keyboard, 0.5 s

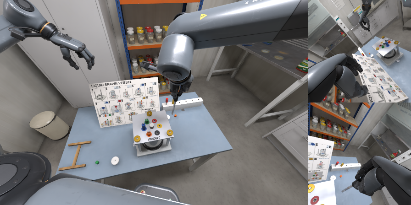R 91 309 325, 0 100 0, 56 0 83, 7, tips 17 36 123, 24 58 125, 6 60 125, -13 42 57. L -330 260 461, 0 100 0, -99 0 -17, 40, tips 16 -18 123, 26 -75 125, 6 -75 125, -13 -40 67. Base. Head 10 48. Camera 671, 0 74 67, 100 0 0

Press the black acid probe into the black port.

R> a69 f14 s70 x7
